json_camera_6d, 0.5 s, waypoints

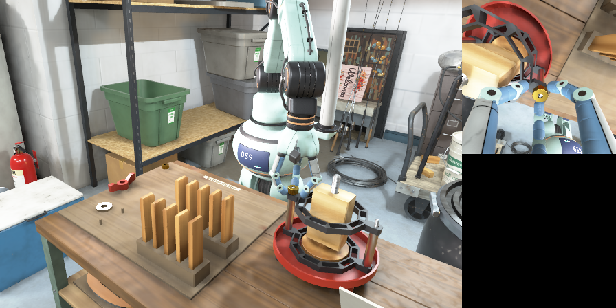R 148 79 795, -1 92 38, -71 -27 65, 34, tips 0 -27 147, 21 12 147, -21 12 146. Base. Camera 549, 4 -92 -39
{"arm": {"position": [0.148, 0.079, 0.795], "rotation": [-0.706, 0.263, -0.658, -0.709, -0.275, 0.650], "gripper": 0.034, "thumb": [0.000, -0.027, 0.147], "index": [0.021, 0.012, 0.147], "middle": [-0.021, 0.012, 0.146]}, "base": [0.000, 0.000, 0.000]}

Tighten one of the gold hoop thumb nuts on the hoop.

{"arm": {"position": [0.147, 0.077, 0.795], "rotation": [0.270, 0.339, -0.901, -0.963, 0.109, -0.247], "gripper": 0.033, "thumb": [0.000, -0.024, 0.147], "index": [0.021, 0.012, 0.147], "middle": [-0.021, 0.012, 0.146]}, "base": [0.000, 0.000, 0.000]}
